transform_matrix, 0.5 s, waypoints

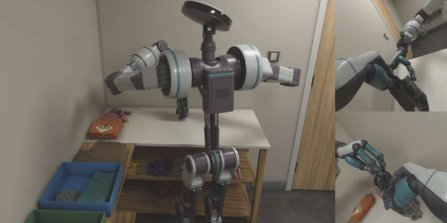R 614 -130 1108, -7 90 -43, 100 8 0, 46, tips 21 25 153, 30 91 155, 5 91 155. L 648 -104 1180, 0 -26 -96, -5 96 -26, 0, tips 21 -48 154, 30 -66 156, 5 -60 153. Base. Camera -1352 651 1815, 87 -28 -41, -30 -95 0
right matrix: -0.038 0.997 -0.071 0.614 0.427 0.081 0.901 -0.130 0.903 0.004 -0.429 1.108; gripper: 0.046; thumb: 0.021 0.025 0.153; index: 0.030 0.091 0.155; middle: 0.005 0.091 0.155
left matrix: -0.999 -0.046 0.000 0.648 -0.044 0.964 -0.263 -0.104 0.012 -0.262 -0.965 1.180; gripper: 0.000; thumb: 0.021 -0.048 0.154; index: 0.030 -0.066 0.156; middle: 0.005 -0.060 0.153
base: 0.000 0.000 0.000

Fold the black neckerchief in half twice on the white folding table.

right matrix: -0.050 0.997 -0.064 0.613 0.434 0.079 0.897 -0.125 0.900 0.017 -0.436 1.106
left matrix: -0.998 -0.057 0.002 0.648 -0.055 0.964 -0.261 -0.104 0.013 -0.261 -0.965 1.180; thumb: 0.026 -0.084 0.138; index: 0.028 -0.040 0.144; middle: 0.006 -0.053 0.149
